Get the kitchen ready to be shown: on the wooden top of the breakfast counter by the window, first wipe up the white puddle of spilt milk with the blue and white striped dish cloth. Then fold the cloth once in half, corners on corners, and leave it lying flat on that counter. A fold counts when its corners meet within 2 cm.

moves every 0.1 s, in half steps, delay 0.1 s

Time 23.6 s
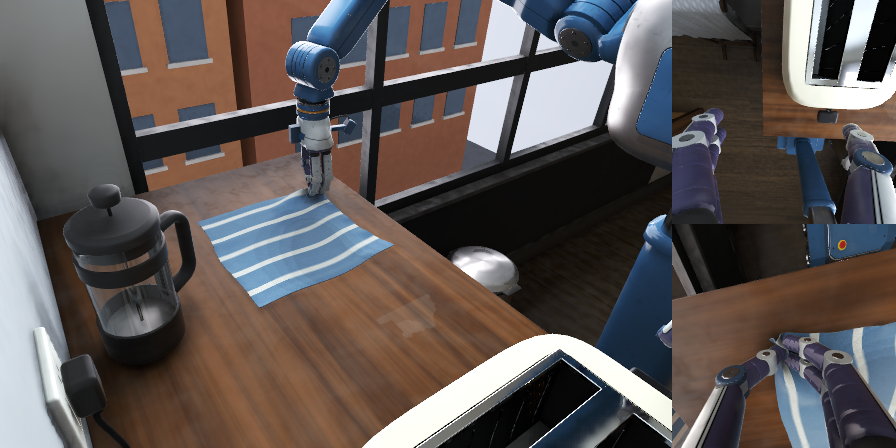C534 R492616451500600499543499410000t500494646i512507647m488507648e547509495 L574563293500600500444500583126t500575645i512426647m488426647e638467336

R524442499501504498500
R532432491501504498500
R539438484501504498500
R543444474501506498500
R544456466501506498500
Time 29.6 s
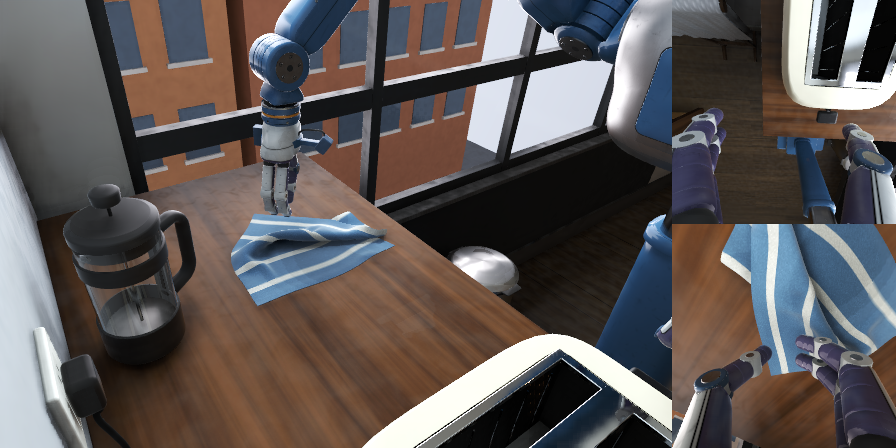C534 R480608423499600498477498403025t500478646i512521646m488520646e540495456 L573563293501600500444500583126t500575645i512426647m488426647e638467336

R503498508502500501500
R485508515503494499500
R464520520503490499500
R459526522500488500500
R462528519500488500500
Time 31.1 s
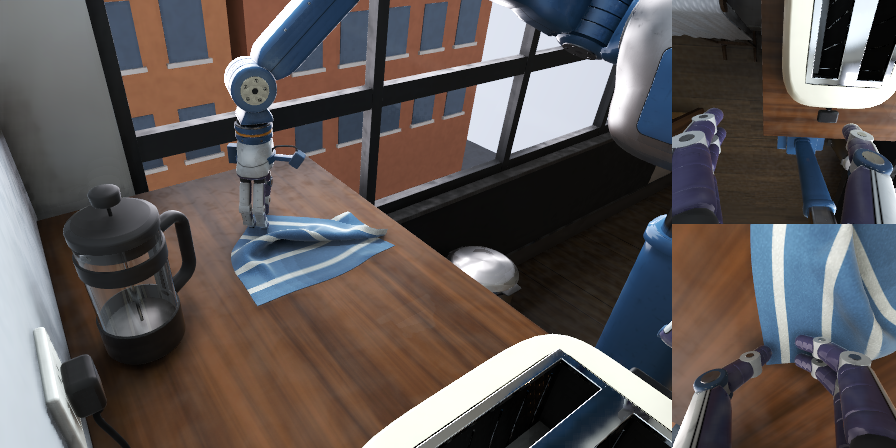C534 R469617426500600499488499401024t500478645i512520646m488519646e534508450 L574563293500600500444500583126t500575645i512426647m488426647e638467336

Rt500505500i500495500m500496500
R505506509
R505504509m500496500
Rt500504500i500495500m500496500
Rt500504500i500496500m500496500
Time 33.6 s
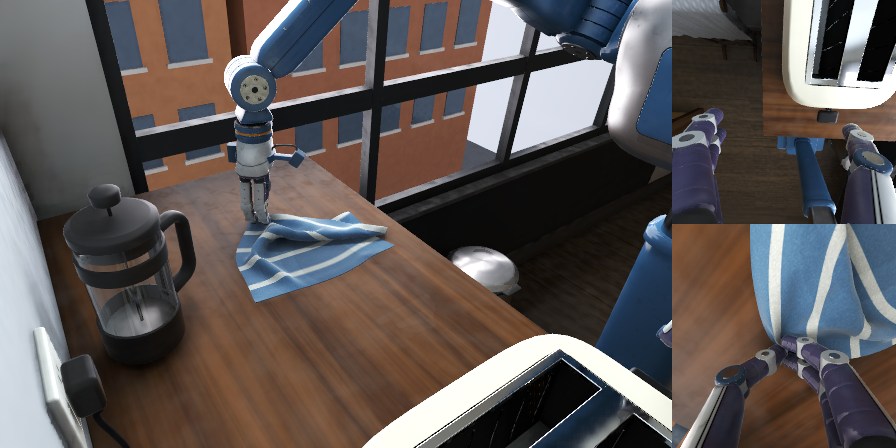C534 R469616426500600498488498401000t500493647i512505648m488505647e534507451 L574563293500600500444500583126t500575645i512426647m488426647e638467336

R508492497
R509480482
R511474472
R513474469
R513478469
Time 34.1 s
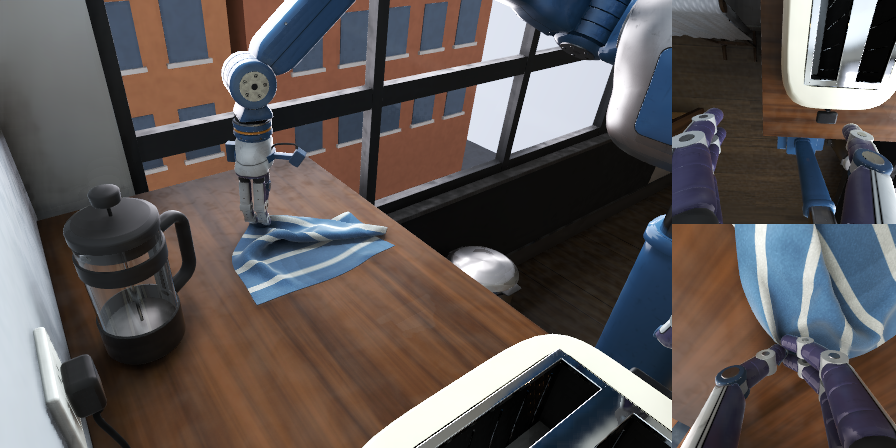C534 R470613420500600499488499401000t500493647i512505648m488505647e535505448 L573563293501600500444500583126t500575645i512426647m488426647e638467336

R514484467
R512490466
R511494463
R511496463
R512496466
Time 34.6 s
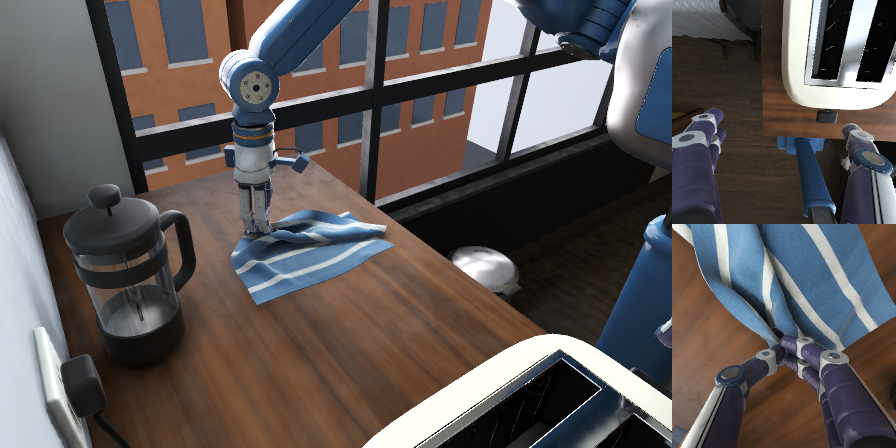C534 R472610410500600499488499401000t500493647i512505648m488505647e537503440 L573563293501600500444500583126t500575645i512426647m488426647e638467336

R510496480
hold
hold
hold
hold
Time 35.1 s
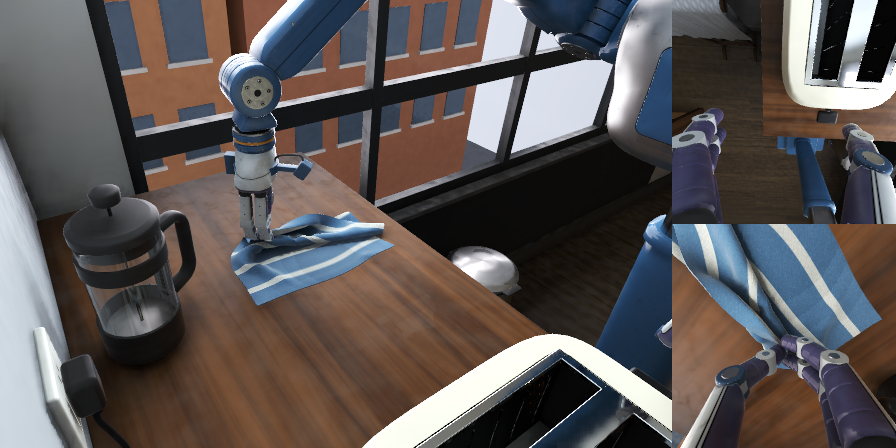C534 R473610404500600499488499401000t500493647i512505648m488505647e538503435 L573563293501600500444500583126t500575645i512426647m488426647e638467336

R504498506
R504498500
R506498481
R506498464
R508498454499500502500
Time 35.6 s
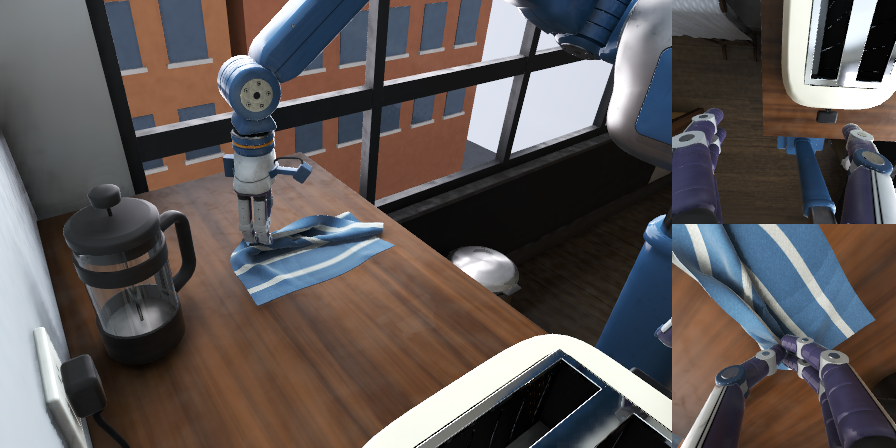C534 R473610402500600499488499401000t500493647i512505648m488505647e538504434 L573563293501600500444500583126t500575645i512426647m488426647e638467336

R509498452
R508504454
R510512459
R514520460500500500500
R516522466
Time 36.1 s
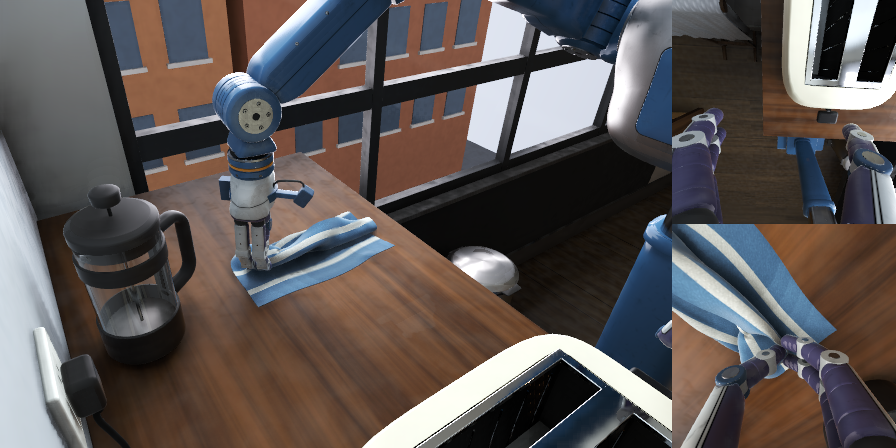C534 R474612387500600499488499401000t500493647i512505648m488505647e539508423 L573563293500600500444500583126t500575645i512426647m488426647e638467336

R514514482
hold
hold
hold
R508500507
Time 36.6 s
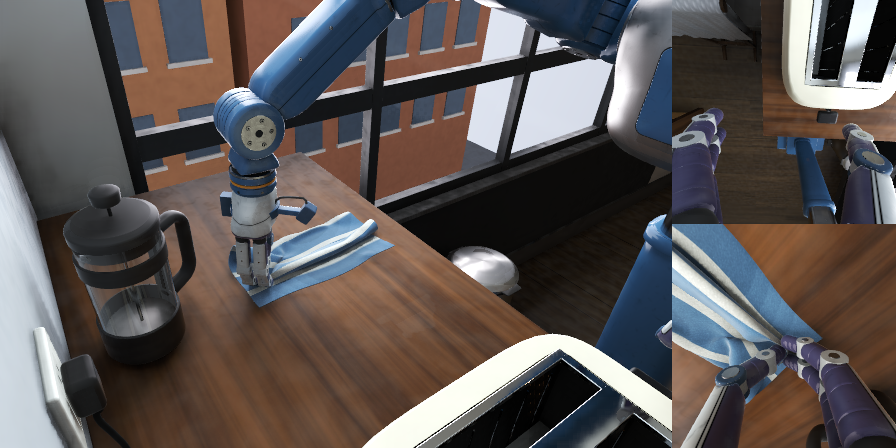C534 R475615383499600499488499401000t500493647i512505648m488505647e540511419 L573563293501600500444500583126t500575645i512426647m488426647e638467336

R509500506501500498500
R512502507t500509495i500493496m500494497
R515504511t500499497i500503498m500503498
Rt500488499i500512499m500512499
Rt500485499i500515499m500515499
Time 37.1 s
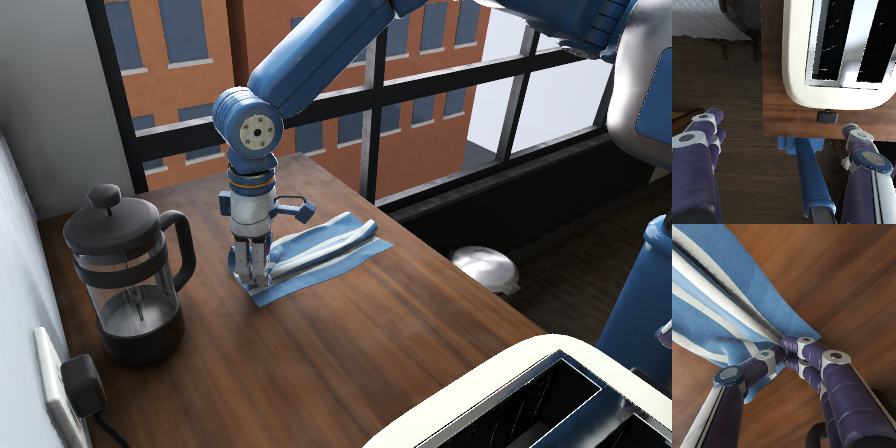C534 R475615383499600498489498401000t500493645i512506647m488507646e540511419 L573563293501600500444500583126t500575645i512426647m488426647e638467336

Rt500486500i500514500
Rt500493500i500508500
Ri500503500
hold
hold
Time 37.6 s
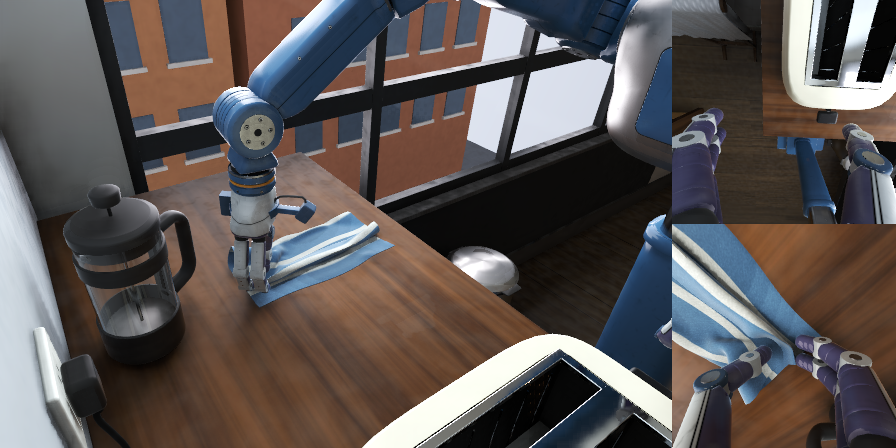C534 R475615383499600498489498401025t500478645i512521646m488521646e540511419 L573563293501600500444500583126t500575645i512426647m488426647e638467336

hold
hold
hold
R510486506
R510460508
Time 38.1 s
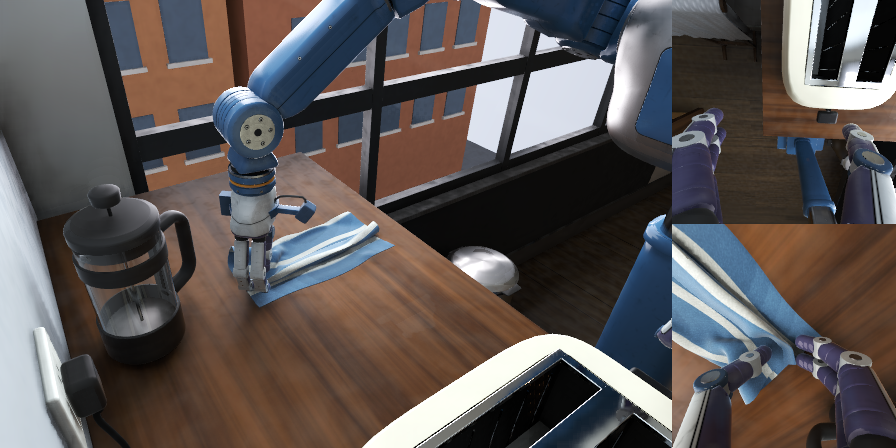C534 R475614383500600498489498401025t500478645i512521646m488521646e540511419 L573563293501600500444500583126t500575645i512426647m488426647e638467336

R519450516500502500500
R541464532
R561480546503504499500
R570488557503506499500
R575494561502508501500
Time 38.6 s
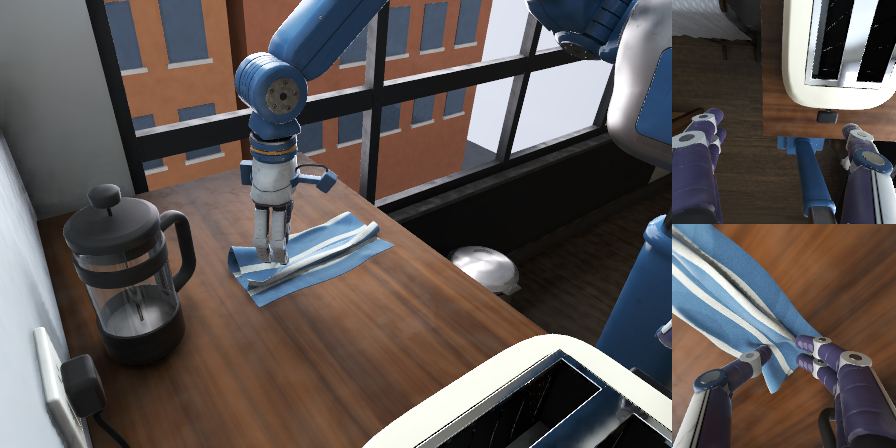C534 R484605389499600499486499401025t500478645i512521646m488521646e544498424 L573563293501600500444500583126t500575645i512426647m488426647e638467336

R578496564502508501500
R578496564503506499500
R579496565503506497500
R579496567503508497500
R574496567503508499500
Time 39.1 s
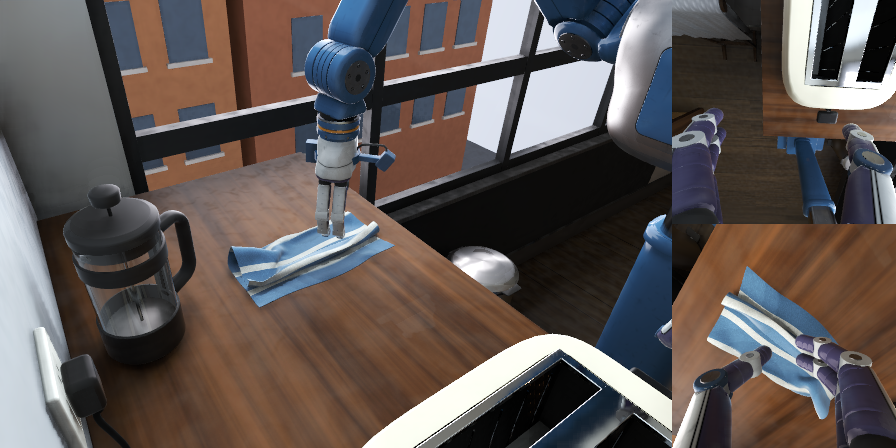C534 R505605405500600499480499402025t500478645i512521646m488521646e550484439 L573563293501600500444500583126t500575645i512426647m488426647e638467336

R556496553503506499500
R530498532
hold
hold
hold
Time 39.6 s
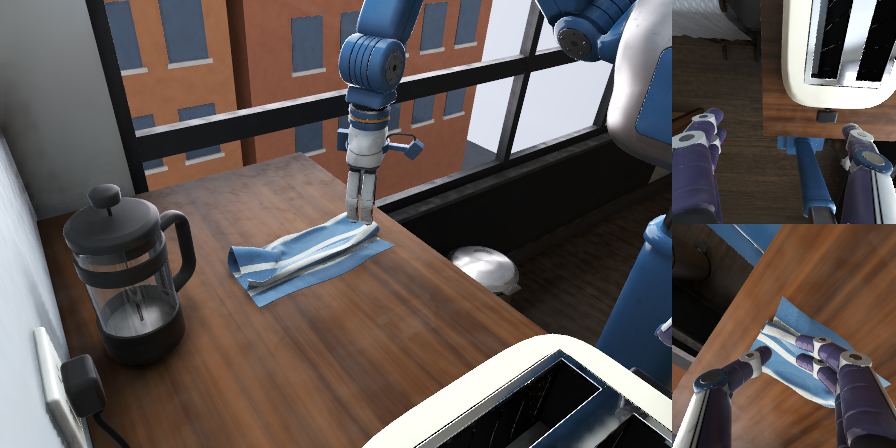C534 R514604413500600499477499403025t500478645i512521646m488521646e552480452 L573563293501600500444500583126t500575645i512426647m488426647e638467336

hold
hold
hold
R504498510
hold
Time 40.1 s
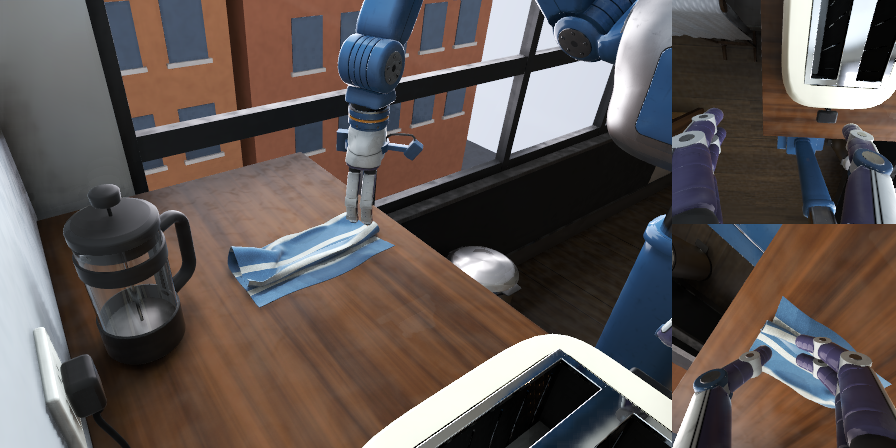C534 R514604413500600500477500403025t500478645i512521646m488521646e552480451 L574563293501600500444500583126t500575645i512426647m488426647e638467336

R503498510
hold
hold
R503500510502504501500
R498502514502516501500
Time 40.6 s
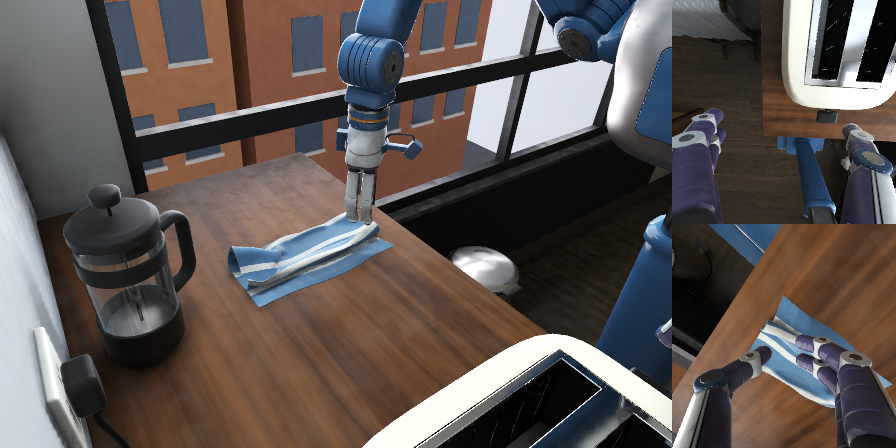C534 R514604413500600500477500403025t500478645i512521646m488521646e552480452 L573563293501600500444500583126t500575645i512426647m488426647e638467336

R494506519500530500500
R491508522500538500500
R490508524500538500500
R490508524502538501500
R493508523502538501500
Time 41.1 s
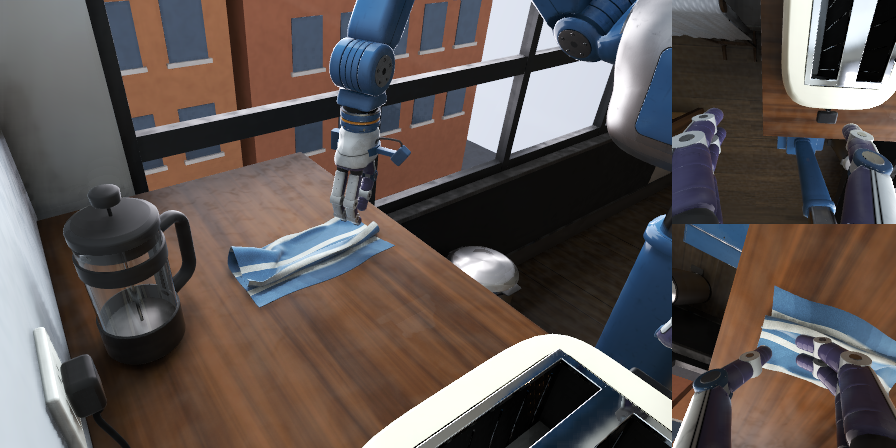C534 R511607416501600500450500413025t500478645i512521646m488521646e549483455 L573563293501600500444500583126t500575645i512426647m488426647e638467336

R494508521502538501500
R492510520502536501500
R494516519500528500500
R500522517500518500500
R504524510502508501500
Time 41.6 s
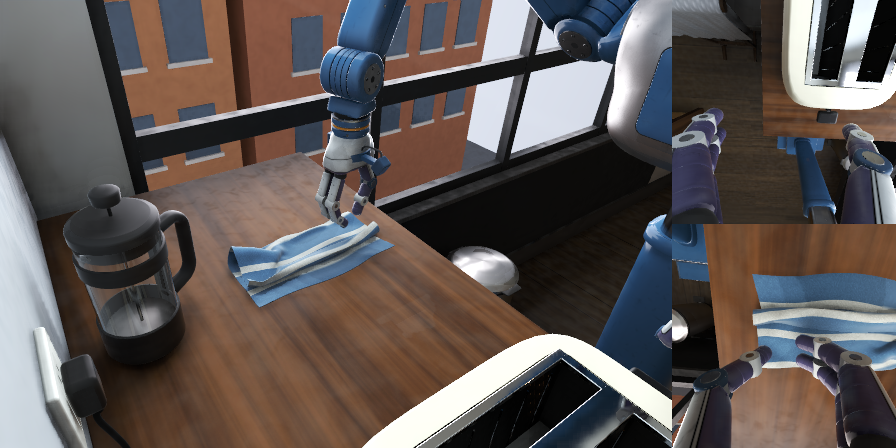C534 R508611419501600500426500433025t500478645i512521646m488521646e546487459 L573563293500600500444500583126t500575645i512426647m488426647e638467336

R510526502
R517516494
R523506490
R525500486
R528500485
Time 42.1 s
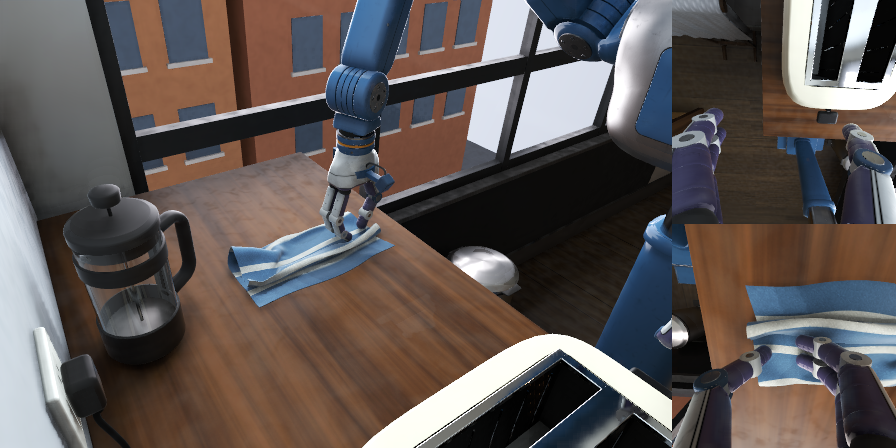C534 R510616416500600501425501434025t500478645i512521646m488521646e544488452 L573563292501600500444500583126t500575645i512426647m488426647e638467336

R528498485t500504499i500497499m500498500
R524498484t500506498i500496499m500497499
R524498484
R526498483499500502500t500498501i500502501m500501501
R526498483
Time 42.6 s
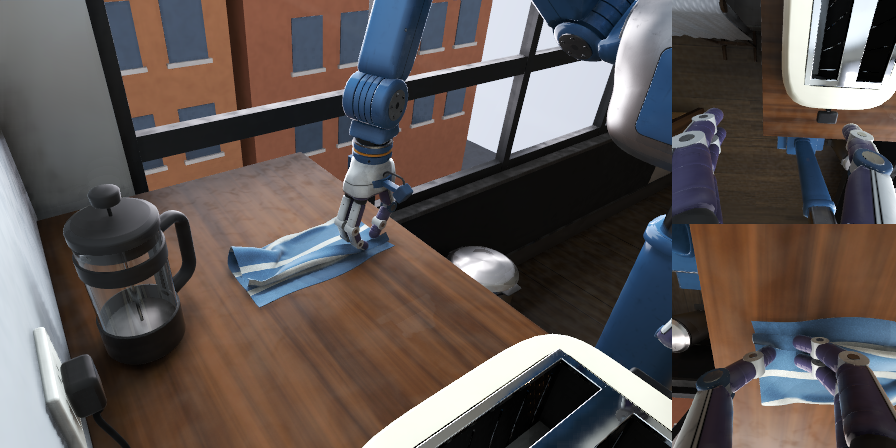C534 R516616409500600501425501434018t500483644i512517646m488518645e548486441 L573563293501600500444500583126t500575645i512426647m488426647e638467336

R525498482
R522494483
R519486484t500499500
R513468488
R503452493
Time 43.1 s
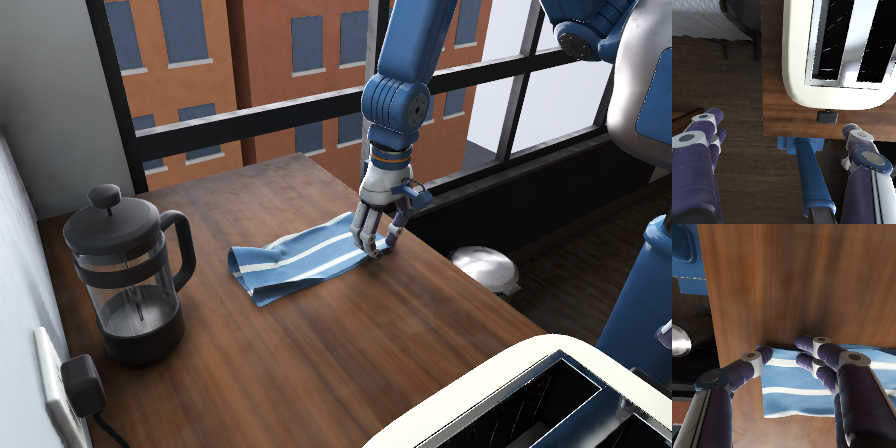C534 R522614403500600501425500434024t500479645i512520647m488521647e554483430 L573563292501600500444500583126t500575645i512426647m488426647e638467336

R480450492498498499500
R453456487498496499500
R435460484500496500500
R428466481500494500500
R427466479500494500500
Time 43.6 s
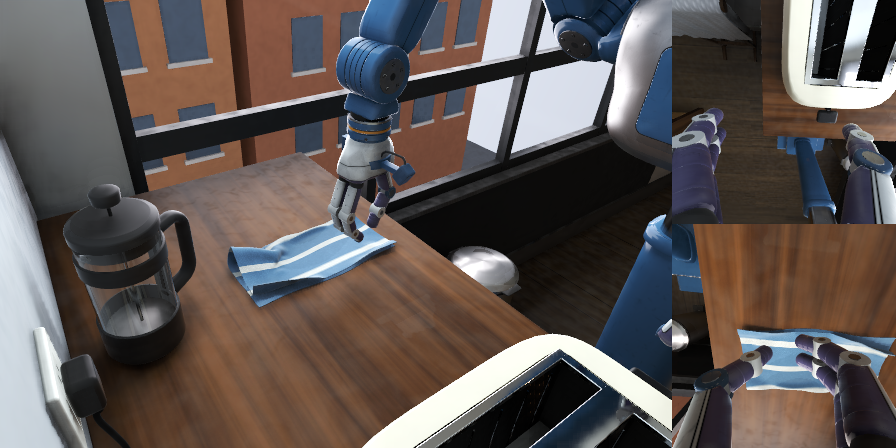C534 R511602398500600500427500432025t500479645i512520647m488521647e557479432 L573563293500600500444500583126t500575645i512426647m488426647e638467336

R434468482502496501500
R460480492
R487492499499498502500
R499496502
hold
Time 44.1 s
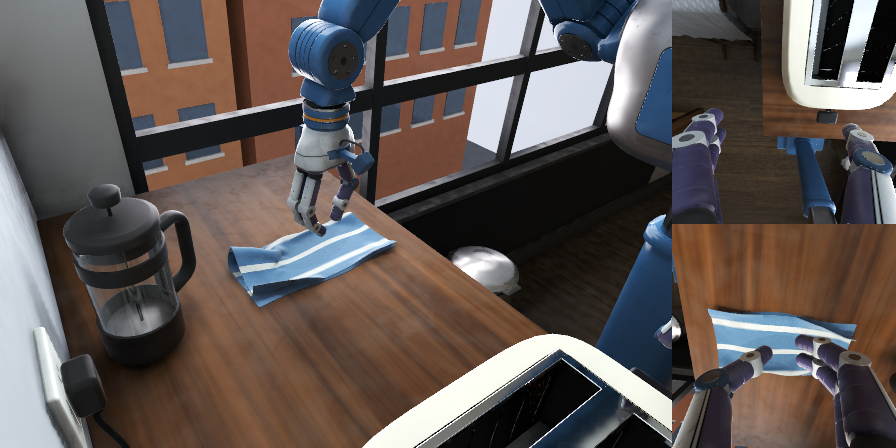C534 R499597394500600500429500429025t500479645i512520647m488521647e553483431 L573563293501600500444500583126t500575645i512426647m488426647e638467336

hold
hold
R477506510502484501500
R450514516502468501500
R442520522500464500500
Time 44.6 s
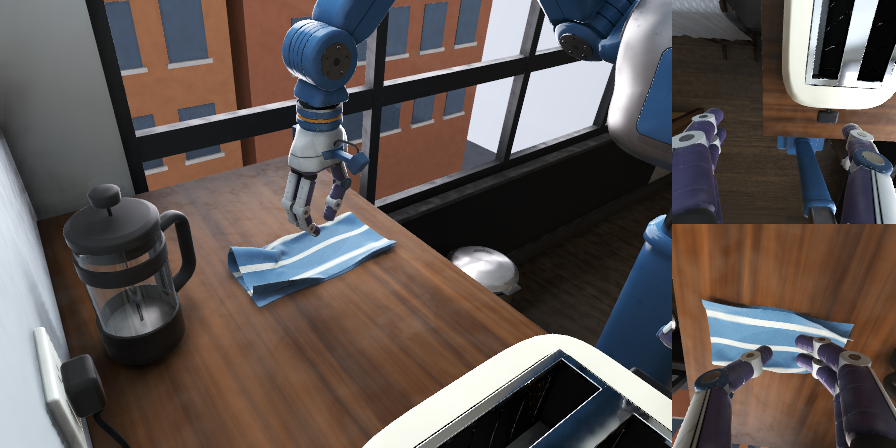C534 R496597395500600500433500426025t500479645i512520647m488521647e552484431 L574563292500600500444500583126t500575645i512426647m488426647e638467336

R440520521500464500500
R440518519502462501500
R442518520501462503500
R445518519501464503500
R450518516501468503500
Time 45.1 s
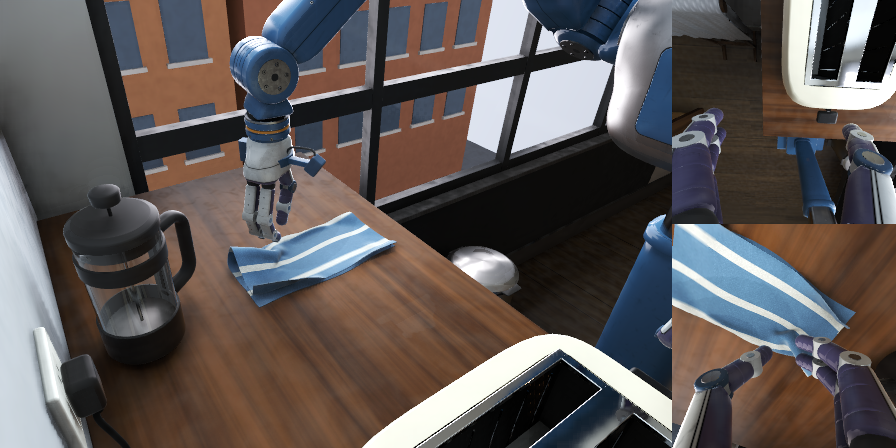C534 R479603399500600500463500407025t500479645i512520647m488521647e542496433 L573563293500600500444500583126t500575645i512426647m488426647e638467336

R462524515499478502500
R476528512499490502500
R485526511
R494524510502500501500
R497520512
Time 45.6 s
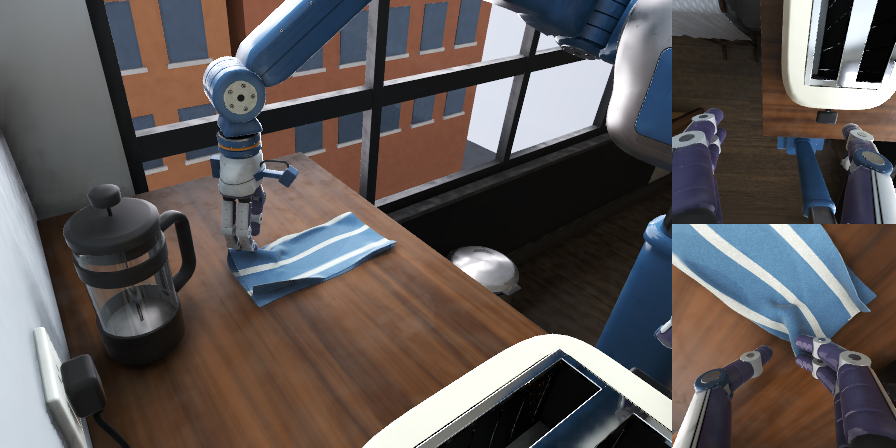C534 R469610401500600500480500402025t500479645i512520647m488521647e537508431 L573563293501600500444500583126t500575645i512426647m488426647e638467336

R497518512500500500500
R497516514500500500500
R497514514
R504512512
R509506510
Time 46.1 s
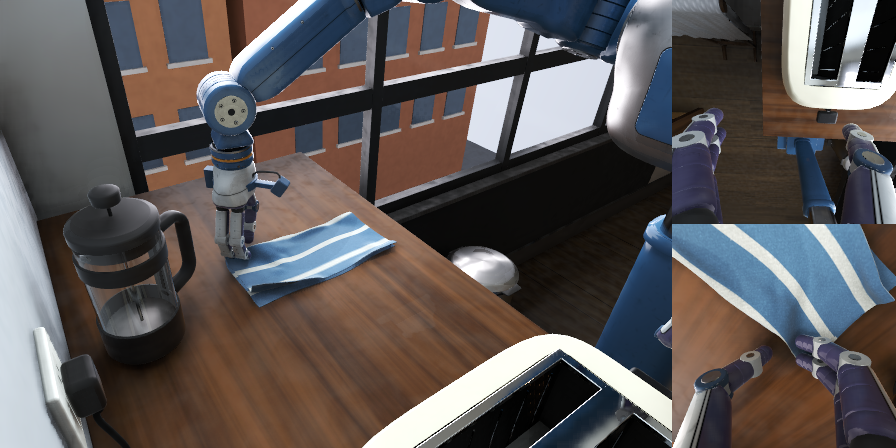C534 R465615403501600500481500402025t500479645i512520647m488521647e535515431 L573563293501600500444500583126t500575645i512426647m488426647e638467336

R511494509
R514482508
R517468505
R520462499501502498500
R526470483499504502500
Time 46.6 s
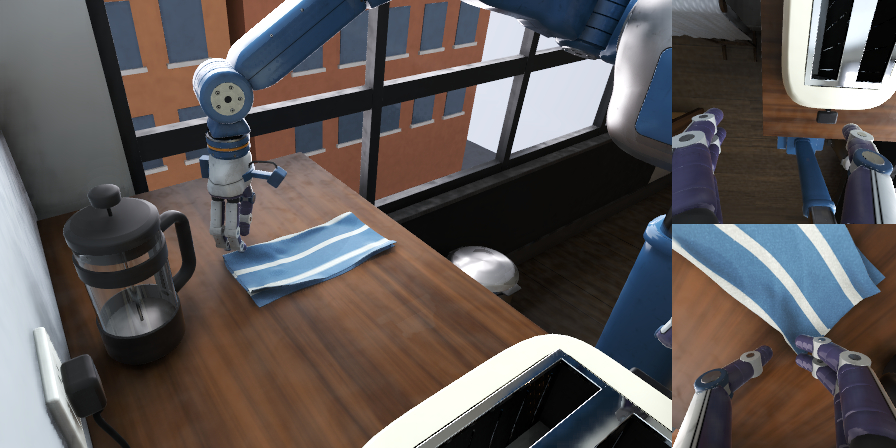C534 R464610402499600500481500402025t500479645i512520647m488521647e535513431 L573563293501600500444500583126t500575645i512426647m488426647e638467336

R534484464498504506500
R537494450495506507500
R538500444494506509500
R536500443494506509500
R533500446493506508500
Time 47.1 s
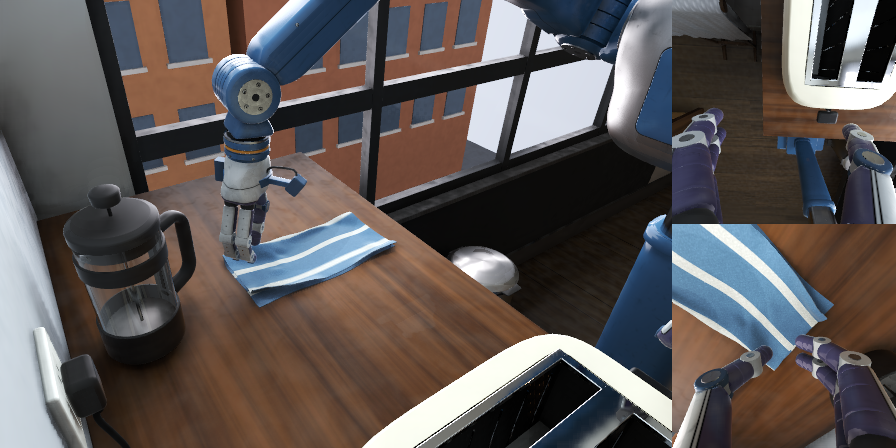C534 R471607389493600496476495403025t500479645i512520647m488521647e540504426 L573563293501600500444500583126t500575645i512426647m488426647e638467336

R522498468
R512498492497502501500
hold
hold
hold
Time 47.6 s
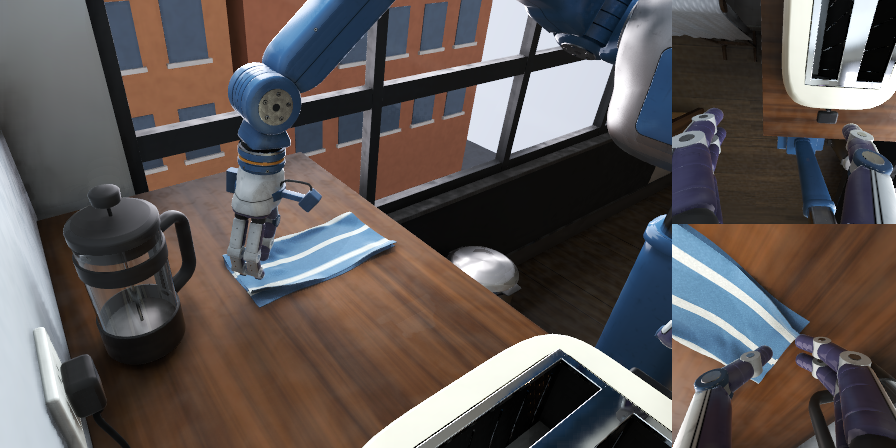C534 R474607382490599493474491404025t500479645i512520647m488521647e543502422 L573563293501600500444500583126t500575645i512426647m488426647e638467336

hold
hold
hold
R506516502
R507532499501498503500
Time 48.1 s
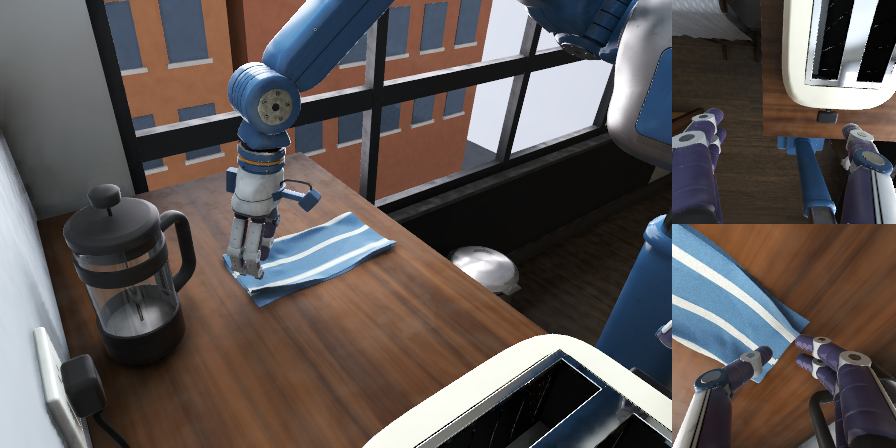C534 R474608382490599493474491404025t500479645i512520647m488521647e543502422 L573563293501600500444500583126t500575645i512426647m488426647e638467336

R507534494
R504524491
R506514485500500500500
R506504479
R506498474
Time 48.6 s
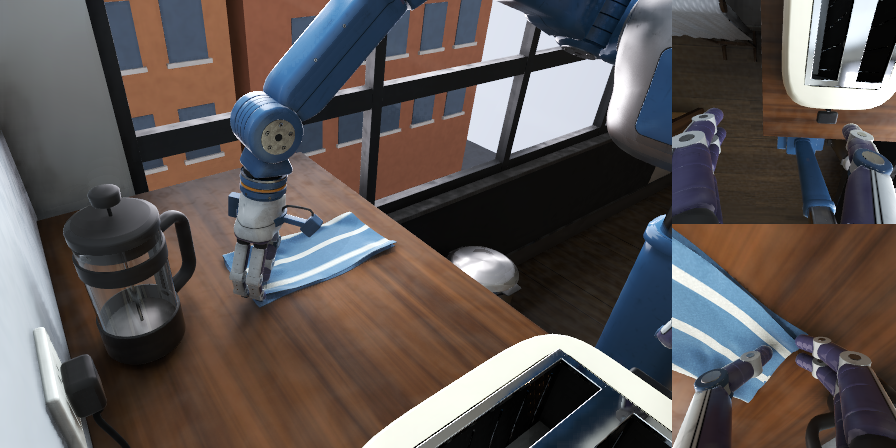C534 R475615378490599494475492403025t500479645i512520647m488521647e542508418 L573563293501600500444500583126t500575645i512426647m488426647e638467336

R509498473
R511502474
R511502474501500498500
R512502475
R517502479
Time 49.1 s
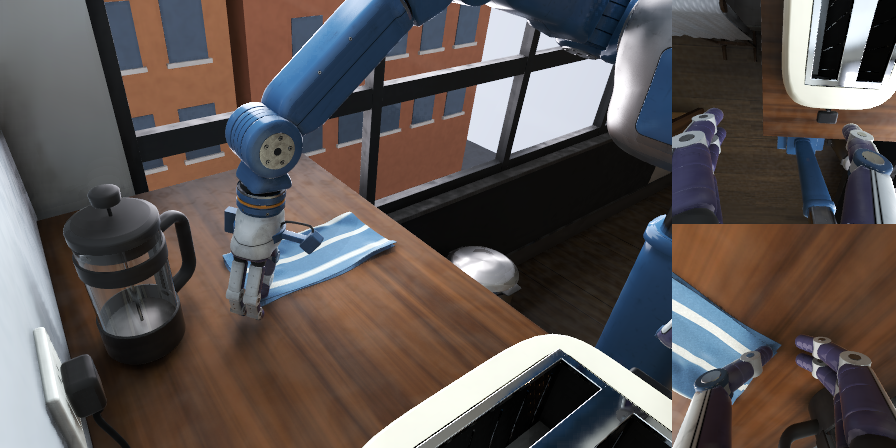C534 R475615370490599494475492403025t500479645i512520647m488521647e543512413 L573563293501600500444500583126t500575645i512426647m488426647e638467336

R518492483501500498500
R519480490
R522466505502504496500
R525458519502508496500
R534462538502518496500
